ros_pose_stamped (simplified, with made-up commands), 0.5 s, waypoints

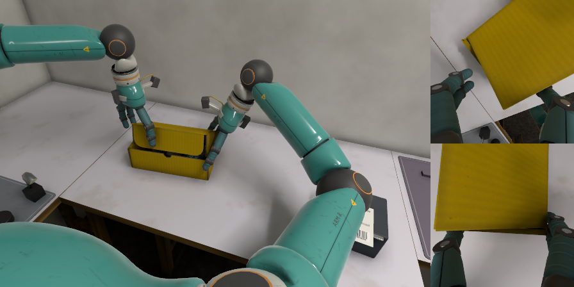R 565 -97 64, -4 42 -91, 100 9 0, 126, tips 0 -72 146, 12 78 145, -12 78 144. L 541 91 103, 3 -5 -100, -59 -80 2, 100, tips 0 59 145, 12 -58 147, -12 -58 146. Base. Camera -5 -217 537, 77 15 -62, 20 -98 2
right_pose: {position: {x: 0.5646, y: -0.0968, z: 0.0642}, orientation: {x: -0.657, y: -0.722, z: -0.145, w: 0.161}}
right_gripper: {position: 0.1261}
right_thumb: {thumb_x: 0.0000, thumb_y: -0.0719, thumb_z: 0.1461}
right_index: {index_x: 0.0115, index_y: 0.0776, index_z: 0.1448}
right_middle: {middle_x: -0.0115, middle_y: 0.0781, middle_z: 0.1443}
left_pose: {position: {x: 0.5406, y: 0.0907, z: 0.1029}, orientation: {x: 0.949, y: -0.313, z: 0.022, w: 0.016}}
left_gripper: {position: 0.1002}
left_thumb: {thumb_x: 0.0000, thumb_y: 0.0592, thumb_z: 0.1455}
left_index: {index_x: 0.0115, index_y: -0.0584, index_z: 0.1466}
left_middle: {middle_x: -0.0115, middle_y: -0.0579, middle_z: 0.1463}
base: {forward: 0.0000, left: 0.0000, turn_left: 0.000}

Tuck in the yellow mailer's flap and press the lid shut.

right_pose: {position: {x: 0.5630, y: -0.0965, z: 0.0624}, orientation: {x: -0.648, y: -0.730, z: -0.146, w: 0.161}}
right_gripper: {position: 0.1175}
right_thumb: {thumb_x: 0.0000, thumb_y: -0.0441, thumb_z: 0.1522}
right_index: {index_x: 0.0115, index_y: 0.0456, index_z: 0.1528}
right_middle: {middle_x: -0.0115, middle_y: 0.0566, middle_z: 0.1513}
left_pose: {position: {x: 0.5380, y: 0.0907, z: 0.0855}, orientation: {x: 0.951, y: -0.307, z: 0.028, w: 0.026}}
left_gripper: {position: 0.0981}
left_thumb: {thumb_x: 0.0000, thumb_y: 0.0571, thumb_z: 0.1458}
left_index: {index_x: 0.0115, index_y: -0.0585, index_z: 0.1465}
left_middle: {middle_x: -0.0115, middle_y: -0.0579, middle_z: 0.1461}
base: {forward: 0.0002, left: -0.0001, turn_left: 0.000}
